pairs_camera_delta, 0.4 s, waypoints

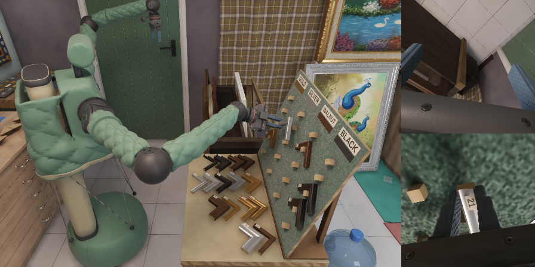R 356 -44 1238, 96 26 14, 22 -95 23, 20. L -298 -640 1850, 1 84 54, -47 -47 74, 110. Base. Camera 1689, -1 -84 -54

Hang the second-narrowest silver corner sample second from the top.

R: position x=+0 y=-2 z=-1 rotation rx=+0.0 ry=+0.1 rz=-0.2 grip=-20 | L: position x=-1 y=+0 z=+1 | base forward=+0 left=+0 turn_left=+0.0
